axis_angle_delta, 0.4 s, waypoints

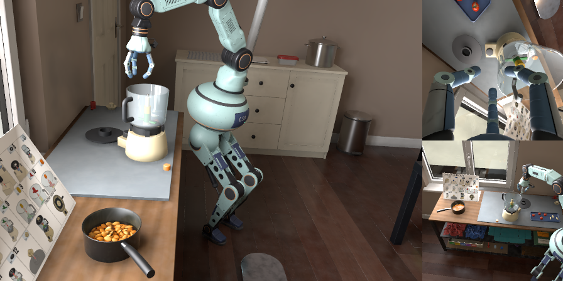R -146 -586 320, -1 -7 -100, 86 -51 3, 50, tips 0 -33 146, 28 17 146, -28 17 146. Base. Camera 931 -1665 694, -50 77 -39, 82 57 9

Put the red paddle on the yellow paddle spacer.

position: -14.1 4.8 -3.9; rotation: 0.03 0.21 -0.98 3.6; gripper: 5.0; thumb: 0.0 0.0 0.0; index: 0.0 0.0 0.0; middle: 0.0 0.0 0.0
base: 0.0 0.0 0.0
